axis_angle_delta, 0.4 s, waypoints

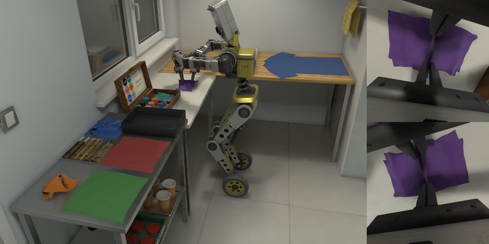R 361 -146 54, 21 0 -98, 1 -100 0, 2. L 444 -144 53, -15 0 -99, -2 100 1, 8. Base. Camera -233 2149 959, 25 -84 -48, -96 -26 -5

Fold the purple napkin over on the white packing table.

right position: 0.1 0.3 4.4; rotation: 0.01 0.39 0.92 2.0; gripper: 0.0
left position: 0.2 0.6 4.5; rotation: -0.06 0.48 0.87 2.0; gripper: 0.5
base: 0.0 0.0 0.0
